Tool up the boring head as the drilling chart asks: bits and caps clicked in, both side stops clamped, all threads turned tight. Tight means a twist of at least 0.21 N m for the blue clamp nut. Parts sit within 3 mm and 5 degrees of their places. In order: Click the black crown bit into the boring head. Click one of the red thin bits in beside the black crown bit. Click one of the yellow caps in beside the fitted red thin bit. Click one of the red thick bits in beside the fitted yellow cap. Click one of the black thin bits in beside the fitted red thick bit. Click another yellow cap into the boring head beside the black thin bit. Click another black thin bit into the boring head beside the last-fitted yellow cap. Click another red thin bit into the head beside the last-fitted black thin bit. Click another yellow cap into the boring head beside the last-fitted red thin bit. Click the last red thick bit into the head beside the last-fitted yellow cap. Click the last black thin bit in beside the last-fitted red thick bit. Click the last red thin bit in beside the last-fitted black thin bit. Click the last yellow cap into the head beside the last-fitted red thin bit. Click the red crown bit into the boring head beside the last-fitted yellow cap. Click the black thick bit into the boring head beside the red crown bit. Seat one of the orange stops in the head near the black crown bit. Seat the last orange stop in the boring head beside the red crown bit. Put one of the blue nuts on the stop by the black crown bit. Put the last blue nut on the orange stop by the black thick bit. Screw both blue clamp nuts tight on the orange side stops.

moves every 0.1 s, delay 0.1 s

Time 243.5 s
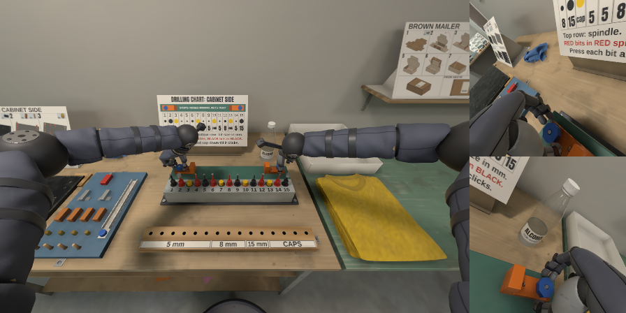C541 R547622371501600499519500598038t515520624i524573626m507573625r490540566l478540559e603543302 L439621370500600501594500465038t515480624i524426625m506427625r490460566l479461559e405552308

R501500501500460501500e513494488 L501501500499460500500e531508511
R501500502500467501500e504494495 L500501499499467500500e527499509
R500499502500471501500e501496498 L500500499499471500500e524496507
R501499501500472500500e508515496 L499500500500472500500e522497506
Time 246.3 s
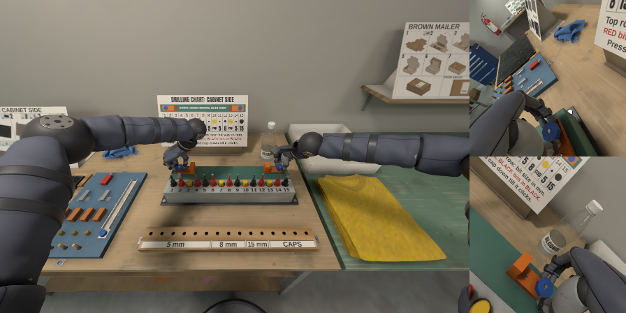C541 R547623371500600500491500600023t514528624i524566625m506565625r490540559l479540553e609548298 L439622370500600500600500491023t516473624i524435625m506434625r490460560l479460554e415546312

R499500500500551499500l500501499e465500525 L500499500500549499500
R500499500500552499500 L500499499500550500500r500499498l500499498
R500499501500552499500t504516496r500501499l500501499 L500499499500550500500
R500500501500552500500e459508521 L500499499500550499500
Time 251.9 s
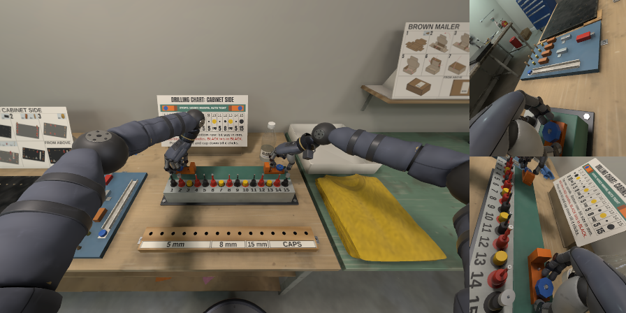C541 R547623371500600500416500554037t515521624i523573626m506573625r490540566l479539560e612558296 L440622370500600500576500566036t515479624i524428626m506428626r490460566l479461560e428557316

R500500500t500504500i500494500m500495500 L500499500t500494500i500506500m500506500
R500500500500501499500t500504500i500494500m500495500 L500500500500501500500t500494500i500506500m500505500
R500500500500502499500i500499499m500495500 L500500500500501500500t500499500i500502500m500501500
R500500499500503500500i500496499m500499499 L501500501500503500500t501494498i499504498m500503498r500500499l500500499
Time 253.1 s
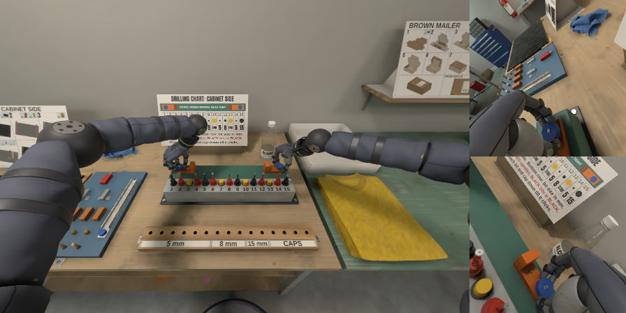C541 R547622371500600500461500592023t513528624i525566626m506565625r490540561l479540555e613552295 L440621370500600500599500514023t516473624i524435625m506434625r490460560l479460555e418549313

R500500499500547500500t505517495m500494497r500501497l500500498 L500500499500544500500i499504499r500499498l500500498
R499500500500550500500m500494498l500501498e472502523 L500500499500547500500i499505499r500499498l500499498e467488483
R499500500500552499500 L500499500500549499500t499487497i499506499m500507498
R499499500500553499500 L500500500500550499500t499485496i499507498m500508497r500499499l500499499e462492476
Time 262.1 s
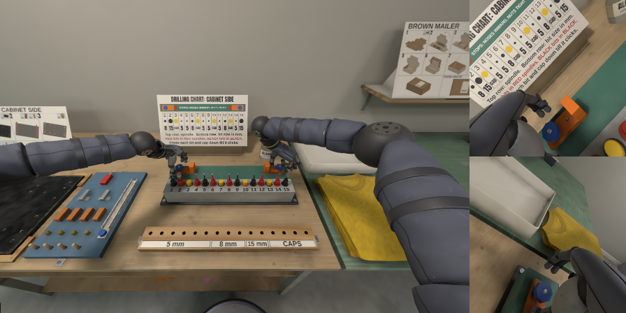C541 R548621371501600500600499491063t515511624i524589625m506589625r490540566l479539558e574552316 L439622370500600500478500402070t515496624i524411626m506411625r490460566l479461559e381551290

Rt502483499
Rt502483499
Rt502482498
R495494500t502481498 L499493500
R495481499500499501500t502480497 L499481500
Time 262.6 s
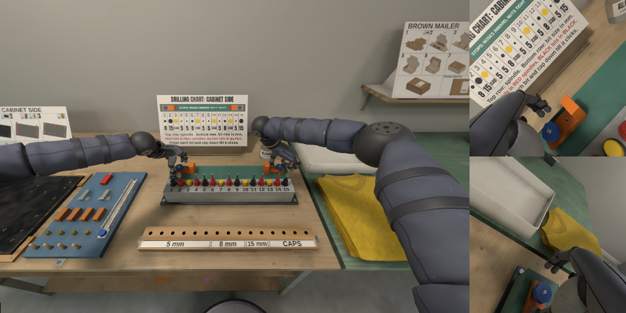C541 R548621371501600500600499491065t515509625i524589625m506589625r490540566l479539559e574552316 L439622370500600500478500402069t515496624i524411626m506411625r490460566l479461560e381551290

R500468493500492500500t500488498e513476494 L495469495
R506460484500480500500t498490498e529467487 L489461485
R513459476500471500500t498498499e544466478 L484458475
R518462472500468500500t498509501 L482459471
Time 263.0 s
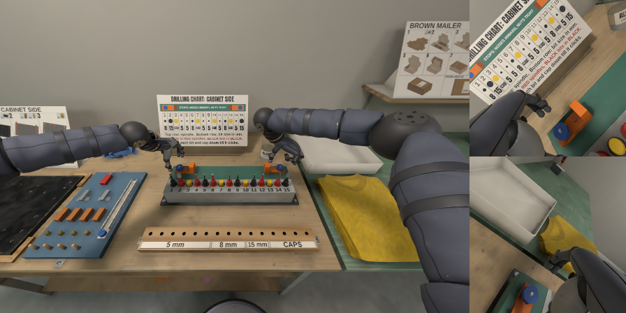C541 R550610368501600500600499504082t517492623i524589625m506589625r490540566l479539559e581543313 L438611367500600500478500402069t515496624i524411626m506411625r490460566l479461560e378546284

R519464472500467500500t499511501 L482461471
R519465473499467500500t499509501 L482462473
R516468476499470500500 L484467476
R513472480499475500500e534490467 L487474480
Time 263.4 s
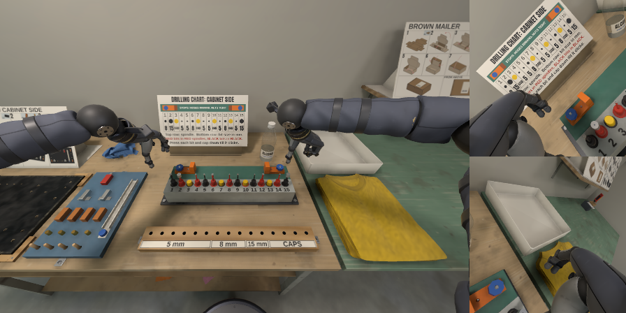C541 R557594356500600501586500550072t515502624i524589625m506589625r490540566l479539559e602533300 L430594355500600500479500402070t515496624i524411626m506411625r490460566l479461560e370544271

R508481486500483500500e521493477 L491484487
R504492494500492500500
L499500500
hold
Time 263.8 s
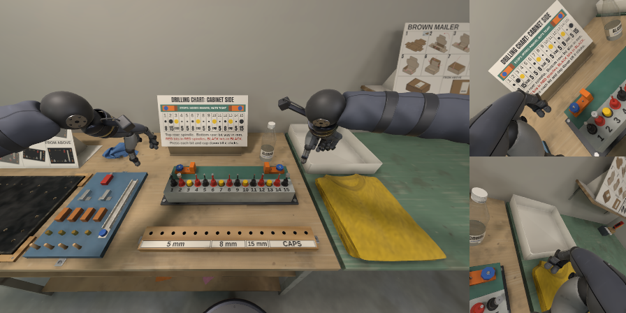C541 R561586350500600501570499571070t515504624i524589625m506589625r490540566l479539559e612530290 L426586350500600500478500402070t515496624i524411626m506411625r490460566l479461560e367544266

hold
hold
hold
R499499499
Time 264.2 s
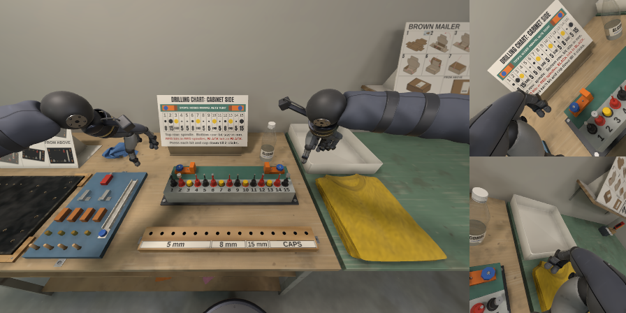C541 R561586350500600500570500571070t515504624i524589625m506589625r490540566l479539559e612530290 L426586349500600500478500402070t515496624i524411626m506411625r490460566l479461560e367544265

L500500500
hold
hold
hold
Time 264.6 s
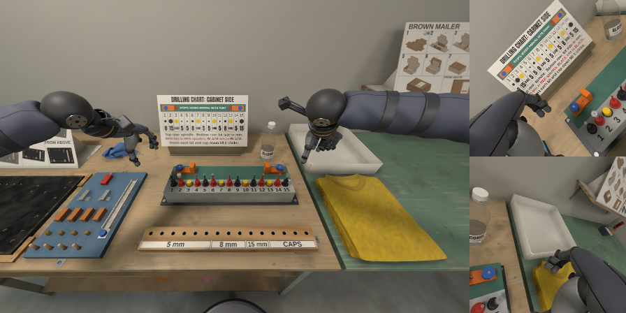C541 R561586350500600500570500571070t515504624i524589625m506589625r490540566l479539559e612530290 L426586349500600500478500402070t515496624i524411626m506411625r490460566l479461560e367544265

hold
hold
hold
hold
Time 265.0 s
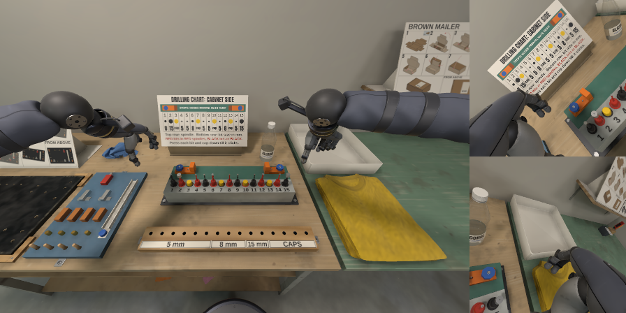C541 R561586350500600500570500571070t515504624i524589625m506589625r490540566l479539559e612530290 L426586349500600500478500402070t515496624i524411626m506411625r490460566l479461560e367544265

hold
hold
hold
hold
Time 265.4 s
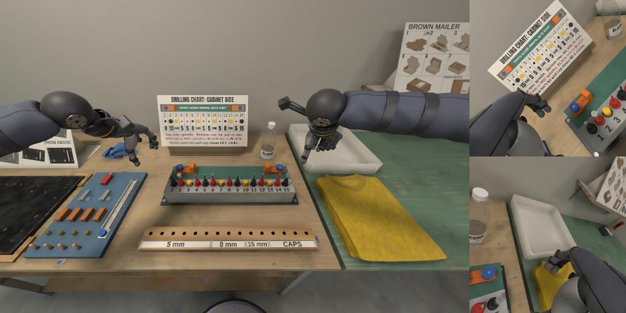C541 R561586350500600500570500571070t515504624i524589625m506589625r490540566l479539559e612530290 L426586349500600500478500402070t515496624i524411626m506411625r490460566l479461560e367544265

done
